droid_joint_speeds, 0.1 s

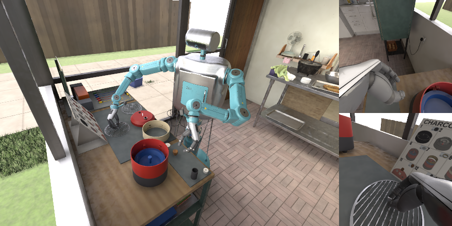R joints 54 68 -82 69 136 -22 -27, 503 -444 32, 3 42 -91, 100 -7 0, 1, tips 15 38 124, 21 53 126, 4 54 125. L joints 67 26 -59 95 32 -102 143, 598 153 222, 46 -40 -79, -20 -92 34, 25, tips 15 -27 124, 21 -67 126, 4 -67 125. Torso joints 349. Base. Camera 1184 386 832, -73 -41 -55, -51 86 5

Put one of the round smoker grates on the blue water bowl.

[0.11, 0.07, -0.09, 0.13, -0.11, 0.02, 0.17, 1.00, 0.005, 0.042, -0.021, -0.001, -0.036, -0.014, 0.001, -0.019, -0.008, 0.00, 0.00, 0.00, 0.00, 0.00, 0.00, 0.00, 0.73, 0.000, 0.000, 0.000, 0.000, 0.000, 0.000, 0.000, 0.000, 0.000, 0.000, 0.000, 0.000, 0.00]
